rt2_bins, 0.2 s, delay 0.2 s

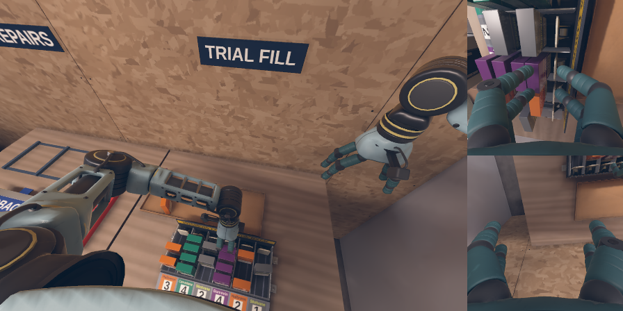R 441 -182 443, 0 0 -100, 0 100 0, 112, tips 19 -66 131, 19 66 131, -19 66 131, -19 -66 131. L 296 95 129, -17 -1 -99, 98 6 -17, 29, tips 19 23 130, 19 -22 131, -19 -23 131, -19 22 131. Base. Head 17 49. Camera 129 22 786, 63 20 -75, 30 -95 0

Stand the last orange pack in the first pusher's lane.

0 128 128 128 128 128 128 0 128 128 128 128 128 128 128 128 128 128 128 128 136 160 128 127 125 98 185 128 128 128 128 128 128 128 128 128 128 128 128 128 128 128 128 128
